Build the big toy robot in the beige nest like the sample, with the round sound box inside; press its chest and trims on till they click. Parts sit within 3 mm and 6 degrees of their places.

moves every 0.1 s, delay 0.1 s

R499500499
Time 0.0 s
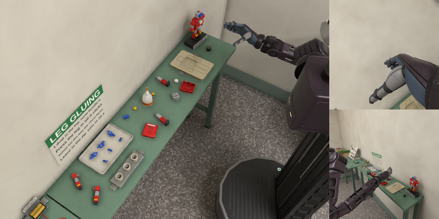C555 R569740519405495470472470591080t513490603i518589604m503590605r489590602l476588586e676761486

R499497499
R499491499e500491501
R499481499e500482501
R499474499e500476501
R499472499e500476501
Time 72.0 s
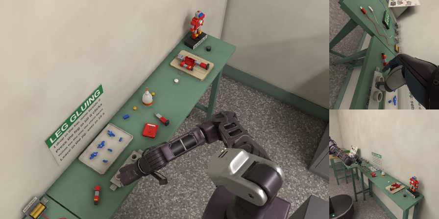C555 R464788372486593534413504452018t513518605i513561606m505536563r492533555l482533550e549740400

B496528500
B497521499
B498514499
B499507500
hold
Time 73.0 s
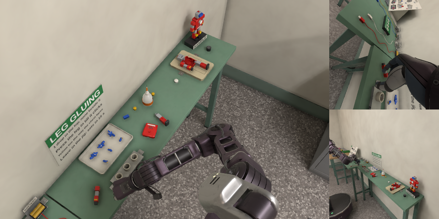C555 R461788362486593534413504452018t513518605i513561606m505536563r492533555l482533550e546740390

hold
R497500499500502500500
R493500498501504501500
R486501496502507501500
R480502494502511502500
R473504493503515502500
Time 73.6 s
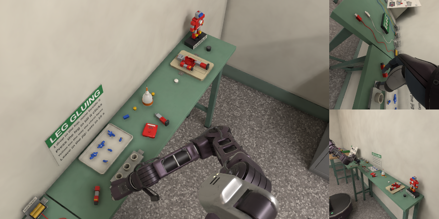C555 R457789362487592536410504458018t513518605i513561606m505536563r492533555l482533550e542744387

R468506492503518503500
R465508492504519503500
R466509492505519503500
R470511493505517502500
R474512494504514502500
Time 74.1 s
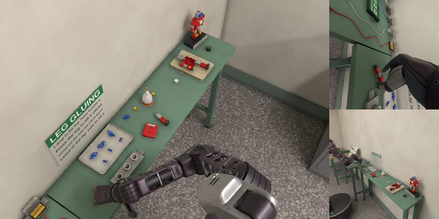C555 R442792359495590544401501486018t513518605i513561606m505536563r492533555l482533550e526754372

R481511496503510501500
R489508497502506501500
R495504498
hold
R500500499500500500500
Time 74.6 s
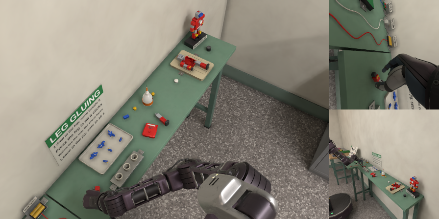C555 R436796358500588547400500499018t513518605i513561606m505536563r492533555l482533550e521755366

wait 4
R499500502
R497502506
R494505512500499500500
R493509515500498500500
R495512512
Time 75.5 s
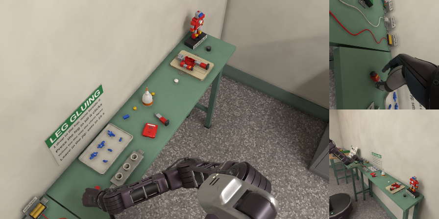C555 R434798362499588547400500498018t513518605i513561606m505536563r492533555l482533550e520754367

R498513505t500502500i500498500
R499511500
R500508498
hold
hold
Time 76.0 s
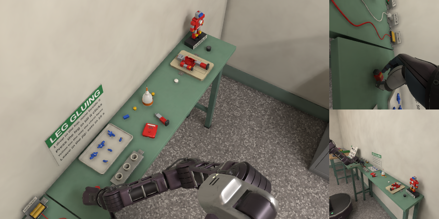C555 R433803363499588547400500497015t513520605i513559606m505536563r492533555l482533550e520755366

hold
Rt500506500i500493500
hold
Rt500506499i500493499
Rt499506499i500493499
Ri500494500
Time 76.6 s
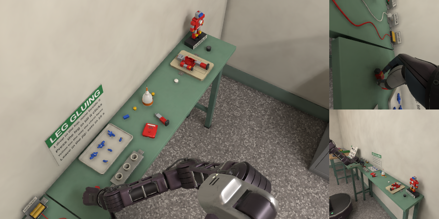C555 R433803363499588547400500497006t513526605i513552606m505536563r492533555l482533550e520755366

Rt500504499i500495499m500500499
Rt502508498i502491497m500500498r500501498l501500498
Rt502512496i502488495m500500497r500500497
Rt502513496
Rt502514496i502488496m500500497r500500498l500500498
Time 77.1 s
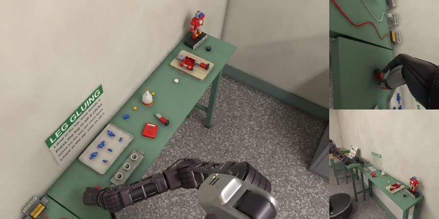C555 R433803363499588547400500497004t513527604i513550605m505537560r492534553l482533548e520755366

Rr500500498
Rm500500497r500500498l500500498
hold
R500499499t501513496i502487495m500500497r500500498l501501498
R500494499
R501487500
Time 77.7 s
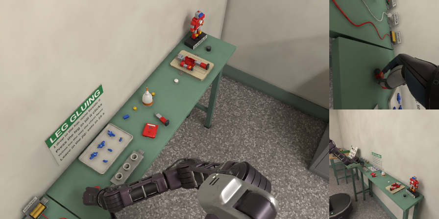C555 R433803363499588547400500497004t513527604i514551606m505537556r492533550l482534545e520755366

R506476503498498500500m500500498r500501498l500500498
R514469507495496500500e515488526
R528467516491492500500
R540471523487489499500t502513496m500501499r499501499l500501499
R548476527485486498500
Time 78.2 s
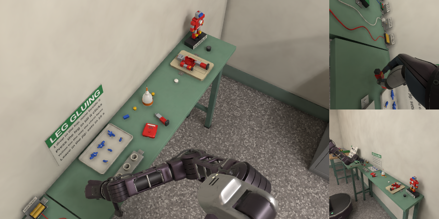C555 R440791367496592540401500490004t513527604i514551606m505537554r492534548l482534543e531749380

R550481528484486497500
R550485528484486496500
R550487528484486495500
R550489529484486494500
R549490529484486494500
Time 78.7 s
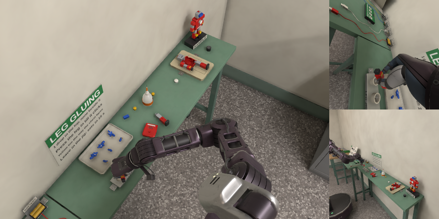C555 R464783380495599514406500467004t513527604i514551606m505538553r491535547l482535543e554729397

R544492527486488494500
R537493523488489494500
R527496516491492495500
R517497510494495497500
R508499504
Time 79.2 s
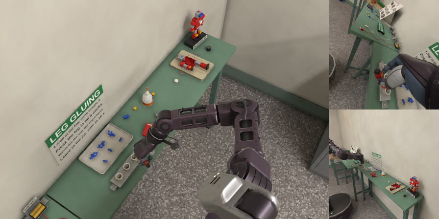C555 R483780390504600494413500450004t513527604i514550606m505538553r491535547l482535543e564719400

hold
hold
hold
Rt503513496r500501500 B500498500
B502493500
B504486500
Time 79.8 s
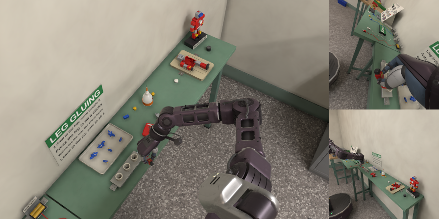C555 R484780391504600493414500449004t514527605i514550606m505538553r491535547l482535543e564718401

B505479500
B507472499
B509465499
B510459499
B511453500
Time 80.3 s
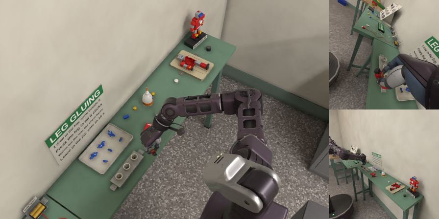C555 R488780405504600493414500450004t514527605i514550605m505538553r491536547l482535543e568718417

B512449499
B514445499
B515442499
B515440499
B515438499
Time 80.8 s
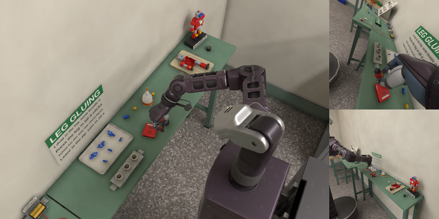C555 R495780434504600493413500450004t514527605i514550605m505538553r491536547l482535543e576718446

R500499498500499500500 B515437499
B515438499
B515439499
B515442499
B514445499
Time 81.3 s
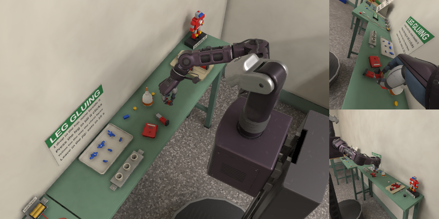C555 R504780466504600492414500449004t514527605i514550605m505538553r491536547l482535543e585718478

B512449499
B511453500
B510459500
B509465499
B507471499
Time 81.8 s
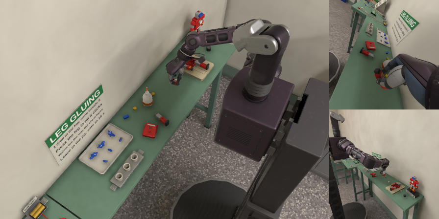C555 R511780491504600492414500450004t514527605i514550605m505538553r491536547l482535543e591718501

B505478500
B504486500
R500499498 B502493500
hold
hold
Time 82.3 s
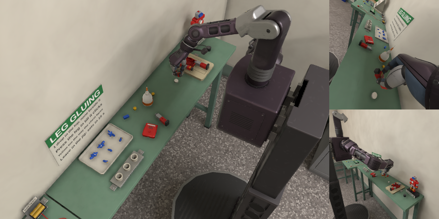C555 R513780500504600492414500450004t514527605i514550605m505538553r491536547l482535543e593718508

hold
hold
hold
hold
hold
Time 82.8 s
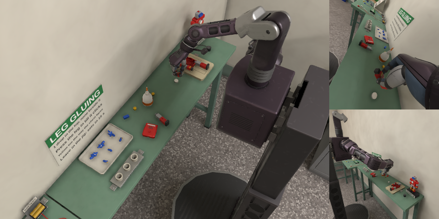C555 R513780500504600492414500450004t514527605i514550605m505538553r491536547l482535543e593718508

R502500502501499501500
R504500506503497501500
R509501514505495503500
R513502521507492504500
R518503528510490507500
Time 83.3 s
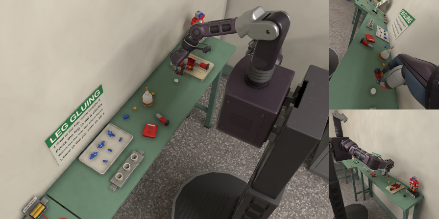C555 R516781505501600498417500444004t514527605i514550605m505538553r491536547l482535543e595717508

R520504534511488508500
R522506536512487509500
R522507537512487509500
R523509537511487510500
R523511537511487510500
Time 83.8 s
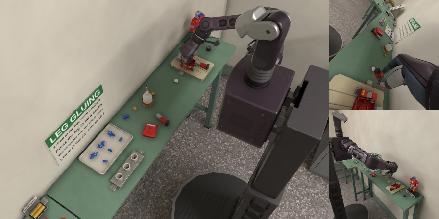C555 R526784523484598515430500428004t514527605i514550605m505538553r491536547l482535543e601714507

R523514537510487511500
R522517536510487511500
R520519533509488510500
R517520528508490508500
R512516519505493506500
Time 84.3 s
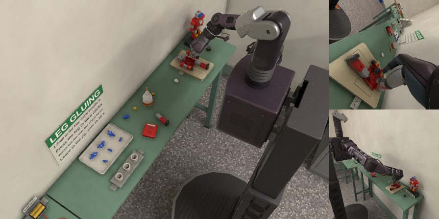C555 R536792540464590523446500416004t514527605i514550605m505538553r491536547l482535543e599722505

R506511511503495503500
R503506504
R501502501501499500500
R500500499
hold
hold
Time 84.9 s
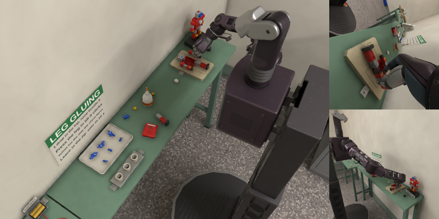C555 R537795543460589524450500414004t514527605i514550605m505538553r491536547l482535543e595726504

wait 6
R500500498500501500500
R500502498500502501500
R500504498500502501500
R500505498
R500505498
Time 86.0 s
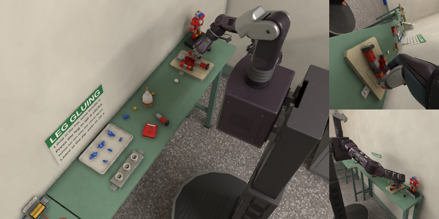C555 R537796543460588524448500415004t514527605i514550605m505538553r491536547l482535543e596726504

R500506499
R499506499
R499505499
R500504499
hold
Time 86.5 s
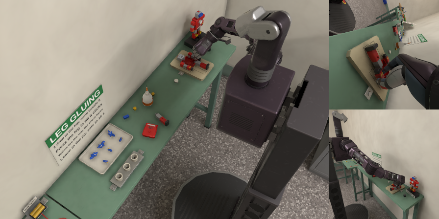C555 R537799543460588524448500415004t514527605i514550605m505538553r491536547l482535543e594728503

R500499499
hold
hold
hold
hold
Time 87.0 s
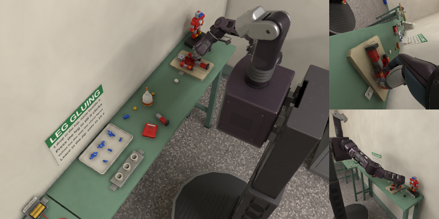C555 R537799543460588524448500415004t514527605i514550605m505538553r491536547l482535543e594728503

Rt500513496
hold
R500500499500499500500
R500501499500498500500
hold
Rt501508498i500492498
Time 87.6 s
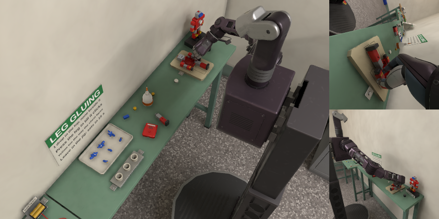C555 R537799543459588524449499414004t513527605i514550605m505538553r491536547l482535543e593729503

Rt500501500i500499500
Rt500498500i500502500
Rt500497500i501504500
Rt500495500i500507500m500500501r500499501l500499501
Rt500495499i500508500m500501503r500499504l501498502
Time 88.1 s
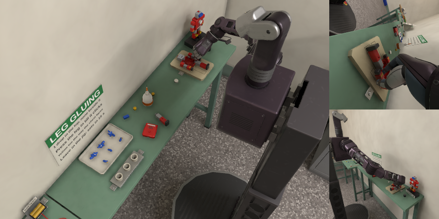C555 R537799543459588524449499414009t513524605i514552605m505538553r491536547l482535543e593729503

Rt500498500i499506500m500498506r500499503l500499503
R499499499i499501500m500499506r500499506l500499503
Rm500499506l500500505
hold
Rr500500502
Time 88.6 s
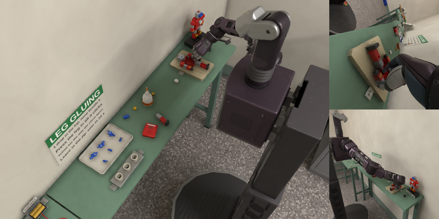C555 R537799543459588524449500414014t513521605i513558605m505536561r492534554l482533548e593729503

hold
hold
R500494499
R499488498
R497481492499504498500
R494479483497509496500
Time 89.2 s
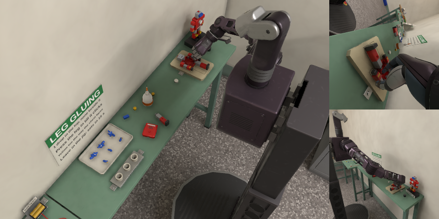C555 R537797543459588524449500414014t513521605i513558605m505537562r492534555l482533549e596726504

R491481474496514493500
R488486468494517493500
R487490465493518493500
R487493465492519493500
R487494466492518494500
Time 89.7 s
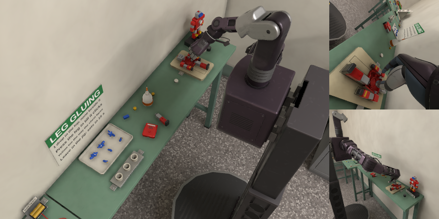C555 R533790530476594524429500430014t513521605i513558605m505537562r492534555l482533549e606714505

R487495467491519494500
R487495467491519495500
R487496467490519495500
R487497467490518496500
R488498467490518496500
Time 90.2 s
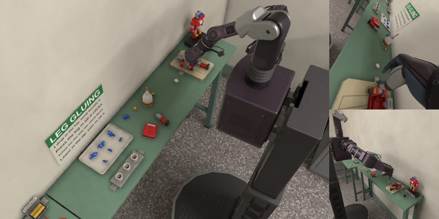C555 R528788514492598515411500455014t513521605i513558605m505537562r492534555l482533549e606710506

R488498467490519496500
R488498467489519497500
R488499467489519498500
R489500467489519498500
R489500468490519499500
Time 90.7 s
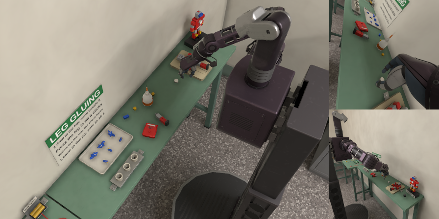C555 R522787498499600500401499484014t513521605i513558605m505537562r492534555l482533549e604714506

R489500468490519499500
R489500468489519500500
R489501468489519501500
R489502468490519502500
R489503467490519502500e500530484
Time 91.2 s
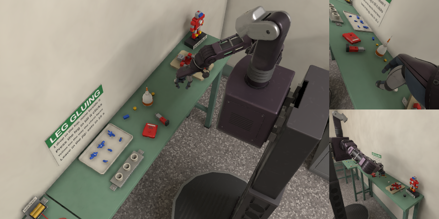C555 R517788483497598483401500516014t513521605i513558605m505537562r492534555l482533549e604726501

R490503467490519503500e501532480
R490503467490519503500
R490504468490518504500
R490505467491518504500
R490506467491518505500
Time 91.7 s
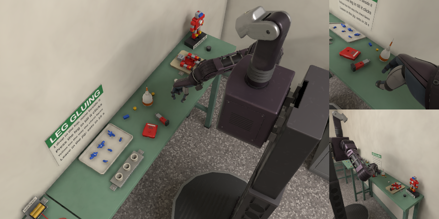C555 R512789467484594469411500545014t513521605i513558605m505537562r492534555l482533549e605743488

R491507467492519506500
R491508470493517506500
R493509474494515505500
R494508481496510503500
R496506487497506502500
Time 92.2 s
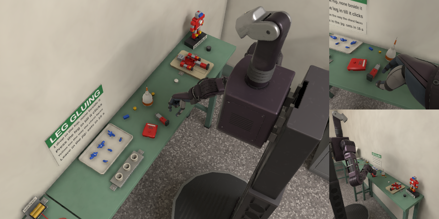C555 R508792453467587465427500568014t513521605i513558605m505537562r492534555l482533549e606758466

R498503494499503501500
hold
hold
hold
R499500499
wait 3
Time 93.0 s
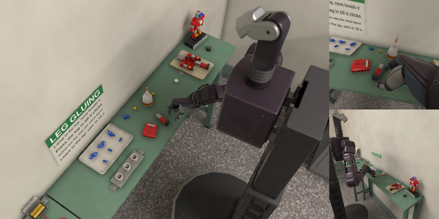C555 R507793450464586465430500571014t513521605i513558605m505537562r492534555l482533549e606759464

hold
R499501500
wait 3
R495501499
R491502497
R485506495
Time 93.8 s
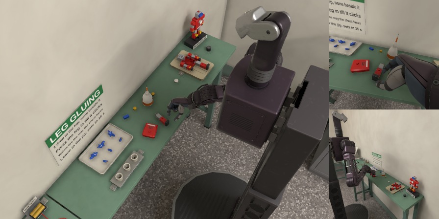C555 R506794450464586465430500571014t513521605i513558605m505537562r492534555l482533549e605760463

R483509495
R486513496
R493513498t500502500i500499500
R498511499t500507499i501494499
R500507499t500502500i500499500
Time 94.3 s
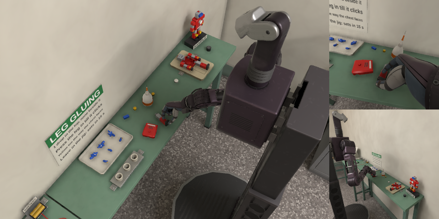C555 R501799449464587465430500571011t513523605i513556605m505537562r492534555l482533549e600763460

R500504499i500499500
hold
hold
Rt500506499i500496500
hold
Rt500505500i500496500
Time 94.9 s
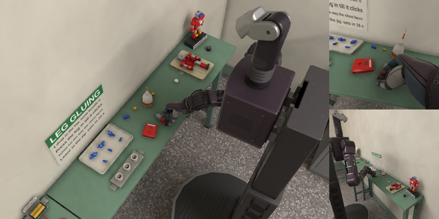C555 R501800449464586465430500571007t513526605i513554605m505537562r492534555l482533549e600763460

Rt500499500i500496500
Ri500496500
Ri500496500
Ri500496500
Ri501496500
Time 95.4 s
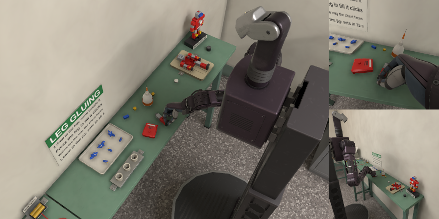C555 R501800449464586465430500571004t513525605i514547605m505537562r492534555l482533549e600763460

Rt500502500i500499500
Rt500508498i500497498r500500499
Rt501512497i501493497m500500497r500500497l500500498
Rt501513496i502490496
Rt501508498i501494498l501500498
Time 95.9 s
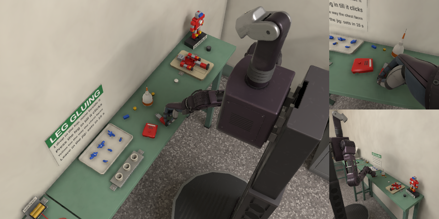C555 R501800449464586465430500571001t513527604i514545605m505537560r492534553l482533548e600763460

Rt501506498i501495498m500500497r500500498l501501498
Rt500504499i500497499r500500498
Rm500500497r500500498l500500498
Rr500501498l500500499
Rt501506498i501495498l500500499
R499498500
R499494500t501505499i501496499
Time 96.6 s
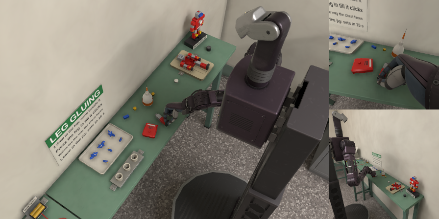C555 R501800449464587465430500571002t513527604i514546605m506537556r492535550l482534545e600763460

R499485500500499500500e499497509
R500476500500498500500e499495514
R501471502500496500500
R503473505500492500500
R503479506501491500500
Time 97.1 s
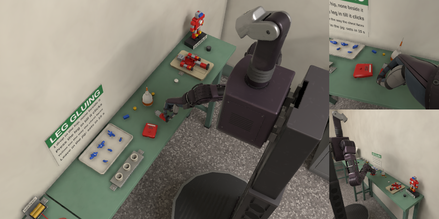C555 R501790450466586463426500567002t513527604i514546605m506537556r492535550l482534545e600760467

R502488505500493500500
R501494502500496500500
hold
hold
hold
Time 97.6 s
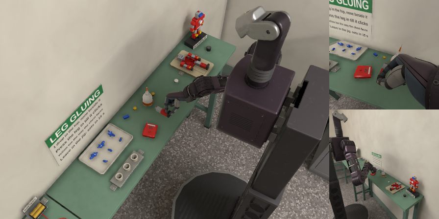C555 R502786451469587461421500562002t513527604i514546605m506537556r492535550l482534545e600757473

hold
B500495500
B499486500
B499475500
B498465500
B498457501
